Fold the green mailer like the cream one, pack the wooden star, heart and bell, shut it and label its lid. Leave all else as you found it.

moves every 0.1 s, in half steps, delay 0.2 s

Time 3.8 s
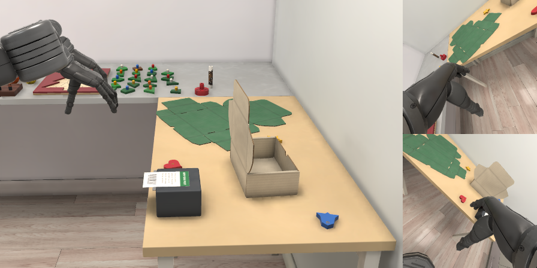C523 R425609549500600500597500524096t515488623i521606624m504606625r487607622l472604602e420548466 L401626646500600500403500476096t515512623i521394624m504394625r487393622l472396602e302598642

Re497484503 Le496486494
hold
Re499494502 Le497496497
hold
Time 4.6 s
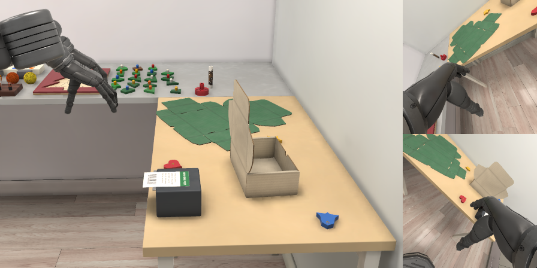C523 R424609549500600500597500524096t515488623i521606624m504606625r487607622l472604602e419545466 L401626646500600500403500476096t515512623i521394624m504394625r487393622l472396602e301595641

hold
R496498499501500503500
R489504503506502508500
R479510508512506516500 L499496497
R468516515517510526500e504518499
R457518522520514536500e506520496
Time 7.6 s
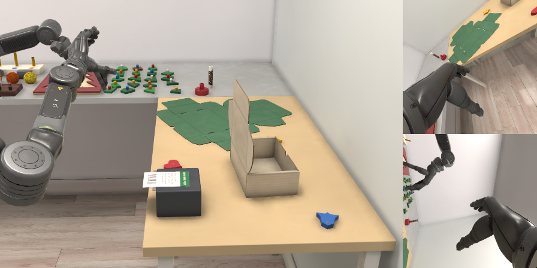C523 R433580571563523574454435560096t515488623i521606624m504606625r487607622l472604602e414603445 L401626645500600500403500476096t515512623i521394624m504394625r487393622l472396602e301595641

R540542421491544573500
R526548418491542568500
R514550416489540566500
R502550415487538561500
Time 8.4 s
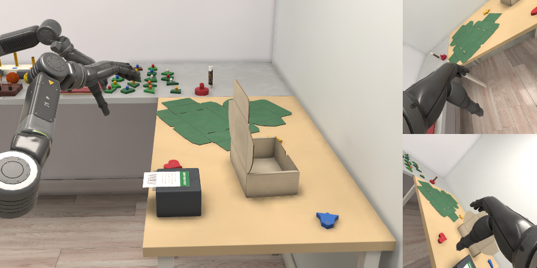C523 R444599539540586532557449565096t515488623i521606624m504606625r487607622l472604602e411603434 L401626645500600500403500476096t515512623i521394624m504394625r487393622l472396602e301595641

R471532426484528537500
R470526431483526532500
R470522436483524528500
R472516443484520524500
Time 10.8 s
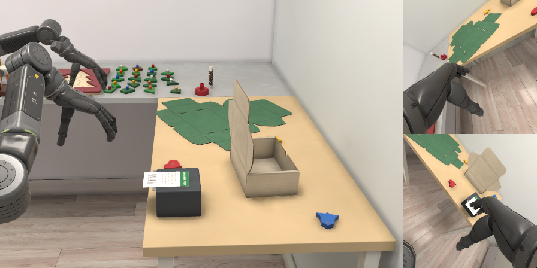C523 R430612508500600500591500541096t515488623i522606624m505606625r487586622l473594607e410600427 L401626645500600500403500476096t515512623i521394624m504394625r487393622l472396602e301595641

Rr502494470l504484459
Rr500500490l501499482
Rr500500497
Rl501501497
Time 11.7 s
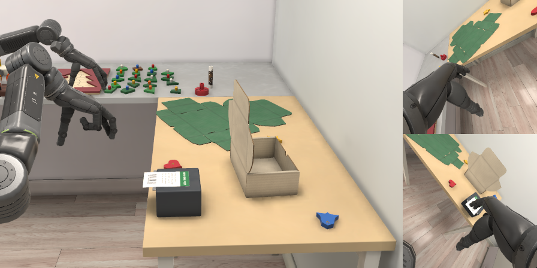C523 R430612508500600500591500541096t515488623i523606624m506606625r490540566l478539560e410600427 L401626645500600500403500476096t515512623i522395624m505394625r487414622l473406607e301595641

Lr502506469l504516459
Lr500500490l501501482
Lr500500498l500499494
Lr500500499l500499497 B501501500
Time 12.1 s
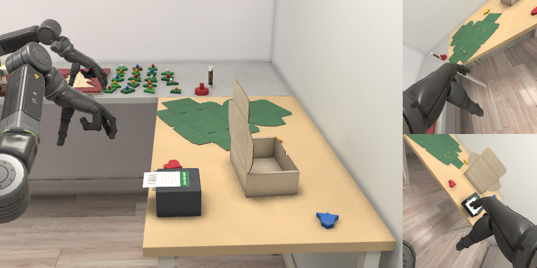C523 R430612508500600500591500541096t515488623i523606624m506606625r490540566l478539560e410600427 L401626645500600500403500476096t515512623i523394624m506394625r490460568l478462563e301595641

Ll501500498 B503505499
Ll501500499 B506512497
B510519495
B514526494
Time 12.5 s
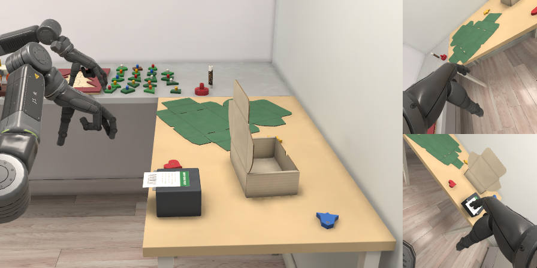C523 R430612508500600500591500541096t515488623i523606624m506606625r490540566l478539560e410600428 L401625646500600500403500476096t515512623i523394624m506394625r490460567l479461560e302595642

B518533492
B522539491
B525545489
B528549488
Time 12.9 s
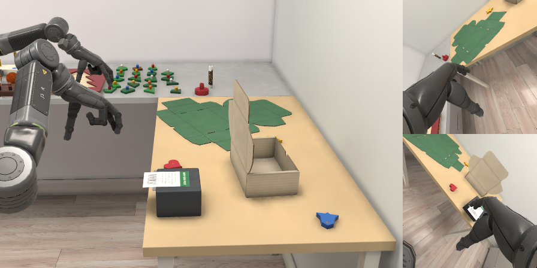C523 R432612517500600500592500539096t515488623i523606624m506606625r490540566l478539560e412600438 L406625655500600500403500478096t515512623i523394624m506394625r490460566l479461560e307595653

B530553487
B532557486
B534561485
B535563484
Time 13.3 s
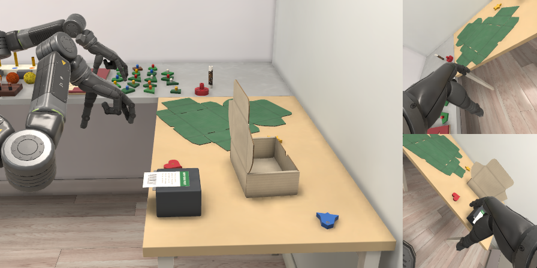C523 R439612535500600500593500536096t515488623i523606624m506606625r490540566l478539560e416600456 L417626675500600500402500481096t515512623i523394624m506394625r490460566l479461560e318595675

B536566484
B536566484
B536565485
B537565484
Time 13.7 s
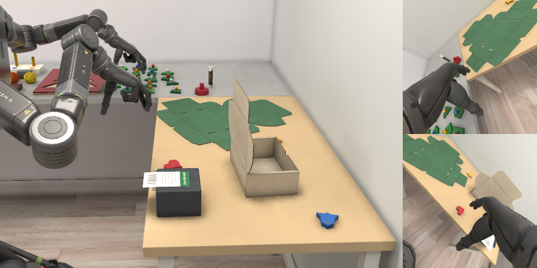C523 R449612562500600500595500531096t515488623i523606624m506606625r490540566l478539560e423600487 L435626702500600500401500486096t515512623i523394624m506394625r490460566l479461560e337595712

B536563485
B534560485
B532557486
B529553487
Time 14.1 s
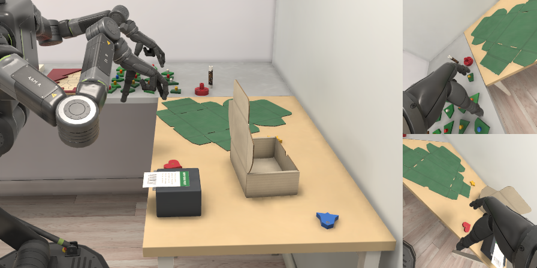C523 R459612583500600500596500528096t515488623i523606624m506606625r490540566l478539560e428600506 L450626724500600500401500490096t515512623i523394624m506394625r490460566l479461560e350595733

B527549488
B525544489
B521538491
B518533492
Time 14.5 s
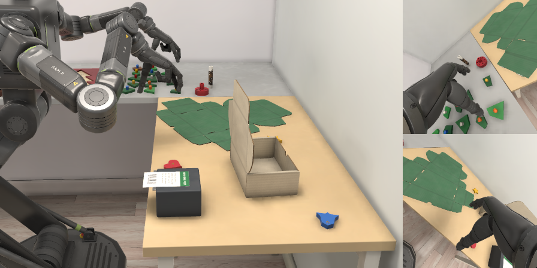C523 R468612602500600500597500524096t515488623i523606624m506606625r490540566l478539560e434600527 L465626743500600500400500494096t515512623i523394624m506394625r490460566l479461560e366595757

B514525494
B510519495
B506511498
hold
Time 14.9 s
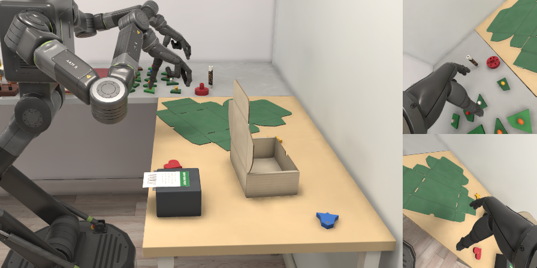C523 R475612614500600499598500522096t515488623i523606624m506606625r490540566l478539560e439600539 L475626755500600500400500496096t515512623i523394624m506394625r490460566l479461560e376595771

hold
hold
hold
hold
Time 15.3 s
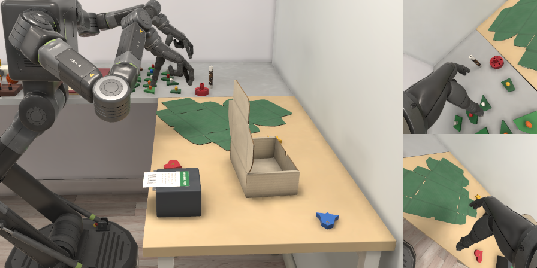C523 R476612616500600500598500521096t515488623i523606624m506606625r490540566l478539560e440600542 L476626757500600500400500496096t515512623i523394624m506394625r490460566l479461560e378595774

hold
hold
hold
R506502496i500498501 L501498490500498500500i500502501
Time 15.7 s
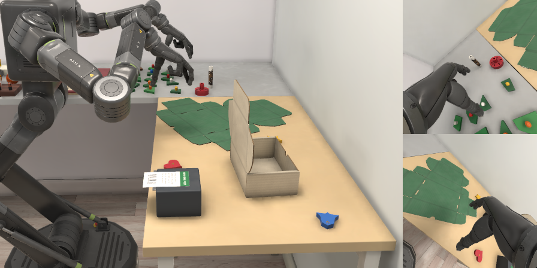C523 R476612617500600500598500521096t515488623i523606624m506606625r490540566l478539560e440600542 L476626758500600500400500496096t515512623i523394624m506394625r490460566l479461560e378595774

R538522493499496502500t500501500i500496501m500499500 L506508454499492504500t500494501i500509501m500506500
R575544490499490504500t500508502i500493502m500496500r500500499l501500499 L513520414496486507500t500489501i500514501m500512500
R601558486498488506500t500502501i501498500m500498500l501500500 L518526384495482509500t500488501i501512500m500512500
R610562485498486506500t500506502i500498501m500498501 L519530376498482506500t500487500i501510500m500512500
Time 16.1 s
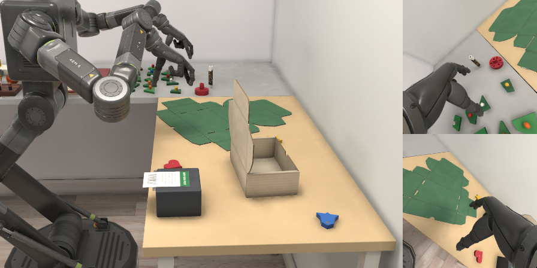C523 R480614616499600499597501523096t515488623i523602625m506606625r490540566l478539560e440601542 L477627753498600499400498493094t515508624i523402626m506398625r490460566l479461560e382597773

R609562487498486506500t500500501i500501500m500498500 L515532375501480503500t500495500i500504500m500506500
R607560488499486504500 L511536380502480501500t500494500i500504500m500505500
R605558488499488504500 L516542383502478501500i500501500m500501500
R605560488499488504500 L523548390502474501500t500488500i500504500m500505500r500500498l500500498
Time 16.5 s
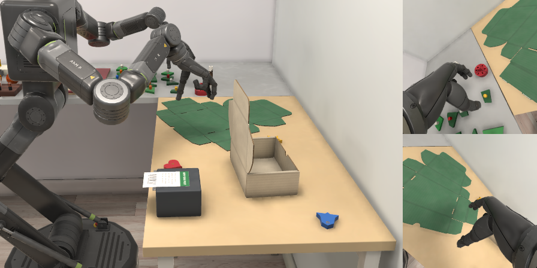C523 R497624614495600498595505530093t515494625i524601626m506603626r490540566l479539560e440602543 L480632733495600498402495483069t515496624i524413626m506410625r490460566l479461560e392606767

R605560488499488504500 L537556405501470504500t500499500i500501500m500501500r499500500l499500500
R602560489499486502500 L545562424497468510500t500492500i500505500m500506500r500500499l500500499
R599560488499488502500 L541564450496474511500t500504500i500499500m501500500r500500501l500500501
R587562490499488502500 L528558473498482508500
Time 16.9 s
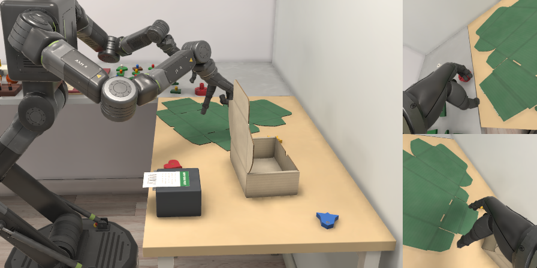C523 R517636612491600496592510538093t515493624i523599626m506602625r490540566l479539560e444603551 L484641713494600498406494466058t515488624i524416626m506414625r490460565l479461559e406619752

R566560492499492502500 L511538491499490504500m500498500
R540554494500494500500 L503516499
R518532495
hold
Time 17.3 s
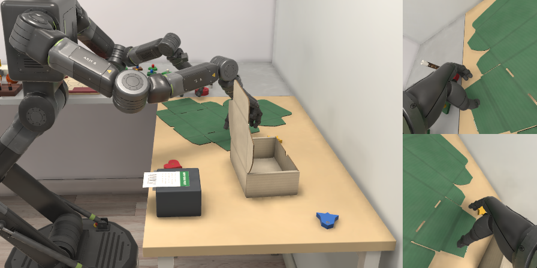C523 R535650610489599495588513545093t515493624i523599626m506602625r490540566l479539560e451601565 L491653706489599495412488454062t515492625i524415626m506414625r490460566l478461560e413625741

R500500500
hold
hold
hold
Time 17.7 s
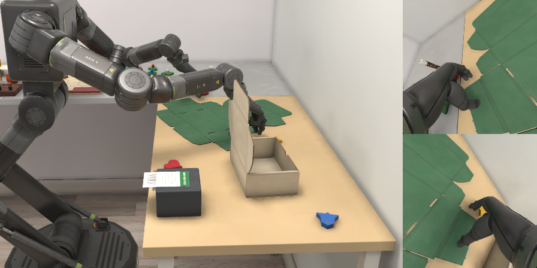C523 R537653610489599495588512546093t515493624i523599626m506602625r490540566l479539560e451602566 L491653706489599494412488454062t515492624i524415626m506414625r490460566l478461560e412625741

hold
R498496499 L496496499
hold
hold
R497496501
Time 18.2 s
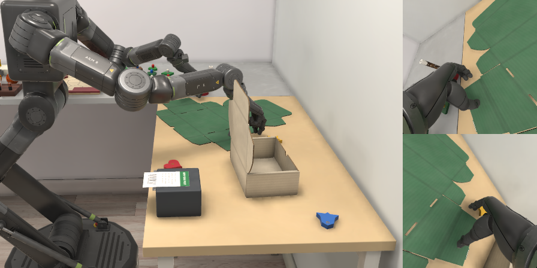C523 R537653610489599495588512546093t515493624i523599626m506602625r490540566l479539560e451602566 L491653706489599494412488454062t515492624i524415626m506414625r490460566l478461560e412625741

hold
hold
R499510497 L503510499
R501520496497498501500 L503522499500502500500
R499526496 L501528498
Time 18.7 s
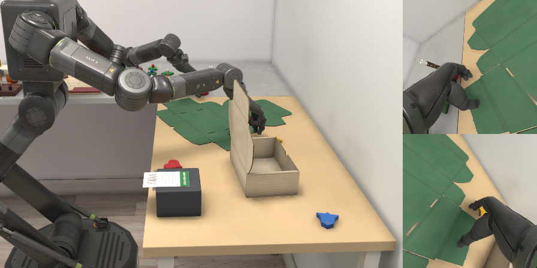C523 R536653610489599495588512546093t515493624i523599626m506602625r490540566l479539560e451602566 L491653706489599494412488454062t515492624i524415626m506414625r490460566l478461560e412625741

R499520497 L499522497
R497512497 L499512497
hold
Li500498500
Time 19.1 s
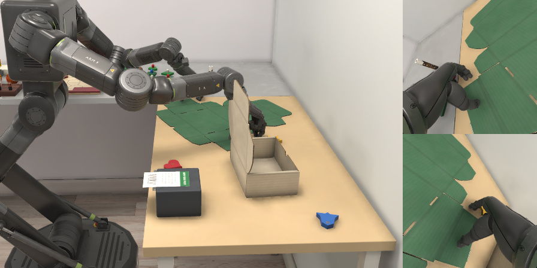C523 R537656610489599494588512547092t515493624i523599626m506601625r490540566l479539560e451602568 L491656706490599495412488454061t515492624i524416625m506415625r490460566l478461560e411626741

Rm501499501
hold
R491506495 L491508495
R482504490 L482504492i501497500m501498501
R468502483499504502500e484510459 L475504488499502504500
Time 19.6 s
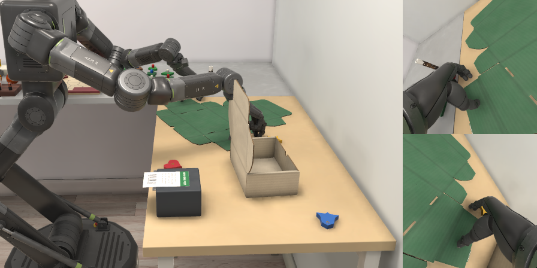C523 R537656610490599494588511547092t515493625i523599626m506601625r490540566l479539560e451603567 L491657705491599495412489454062t515492624i523416625m506415625r490460566l478461560e411626741

R454502479499506502500 L474504490499506504500
R445502476499510504500m500497501 L476504490499510504500i500501500m501502501
R438502476501512504500i500502499m500497501 L477504493499512504500
R432504476499514504500 L477504493499514504500m500503500
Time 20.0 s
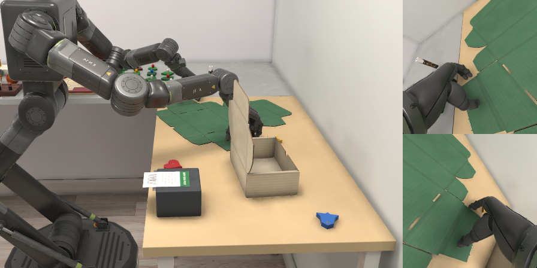C523 R532656607491599494589511544093t515493624i523599626m507603625r490540566l479539560e446605559 L488656704490599495411489456065t515492624i524413625m507412625r490460566l478461560e409626742

R424504474499516502500i501505498m500497500 L477506493499516504500m500504500
R417504471499518502500i501507498 L477506493499518502500
R413504470501518503500i501508497m500497500 L475504492499518502500m499503500
R411502471501518504500 L474504490499518504500i500501500
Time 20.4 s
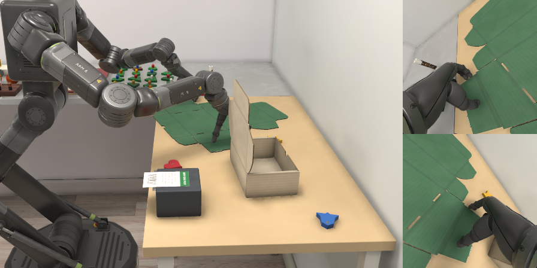C523 R519656603490599495593511536093t515493624i523599626m507602625r490540566l479539560e438609547 L485656703490599496407489464064t515492624i524413625m507414625r490460566l478461560e406626744

R411502471499518504500i500499500 L475504488499518504500i499502500
R408502473499520504500m499498500e448502446 L476504488499520502500
R409502475499520504500i500503499 L477504486499520502500i500503500m500500501
R409502475499518504500i500506498 L477504486499520502500i500503501m500499501
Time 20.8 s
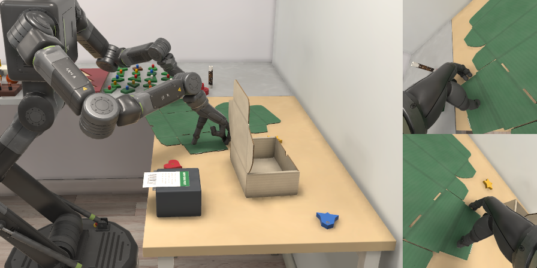C523 R503656598489599497596511525093t515493624i524600626m507601625r490540566l479539560e428611536 L481657701489599497404489475063t515492624i523413625m506416625r490460566l478461560e404625747

R412502478499518502500 L477504486499518504500i500503501
R419502478499516502500i500504498m500499501 L478504484499518504500
R424502482501516503500i500500499 L480504485499516504500i501502500m501499500
R433502485501514504500m500499501 L482504486499514502500
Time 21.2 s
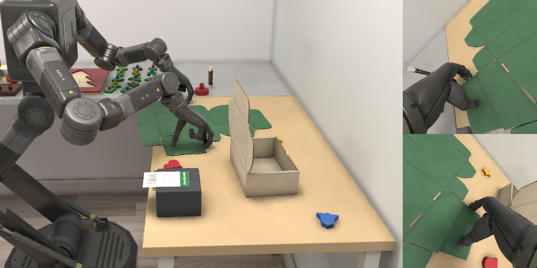C523 R487656594489599498598511513093t515493624i524602625m506600625r490540566l479539560e418611528 L478656699489599499401489487062t515492624i523415626m506415626r490460566l478461560e402624749

R441502487499512504500 L485504489499512502500
R455504490499510504500i501506498 L489504490499510502500i500500499
R475504494i501507497
Ri501507497 L495504496i500499500
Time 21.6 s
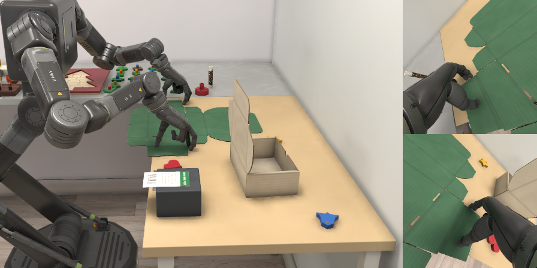C523 R476656591489599499599511505092t515493624i523599626m506601626r490540566l479539560e412611524 L475656697489599500401489495062t515492624i524416626m506414625r490460566l478461560e400624750

Ri500501499m500498500
hold
R496502501500498500500 L501498498499500504500t500498500i500503500m500503500
R493490508502488492500 L520472496498500508500t500495500i500505500m500505500
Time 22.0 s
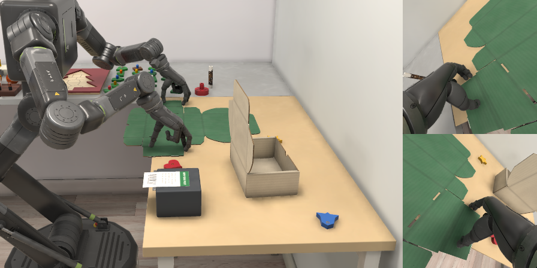C523 R474656591489599499599511503094t515493624i524601626m506602625r490540566l479539560e412611524 L475656697489599500401489497063t515492624i524415625m506414625r490460566l478461560e400624750

R489478520504476482500i500504498m500498500 L547442492494500511500
R483468541506470475500 L574424484494500511500i500502500m500501500
R472472562507468473500i500504499m500501500 L588428480494498513500t500489499i499505499m500505499r500500498l500500498
R459476588506468475500e500522515 L600436476494498513500t500499500i500501500m500501500r499500500l501500500
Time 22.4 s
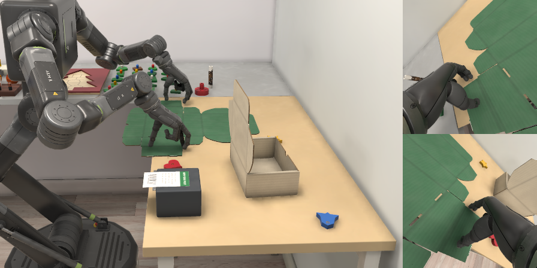C523 R473654592494600500599506511091t515493624i523598627m506600625r490540566l479539560e410610522 L478652696486599498401486497055t515488624i524419625m506418625r490460566l478461560e406623748

R454480603505470477500i500502499e509538532 L605444473493498510500i500499500r500500501
R451484612505474477500e514552549 L607454467494500511500r500500501l500500501
R451488606506478481500 L608460465494498511500
R464492572504486487500 L609468462494498513500
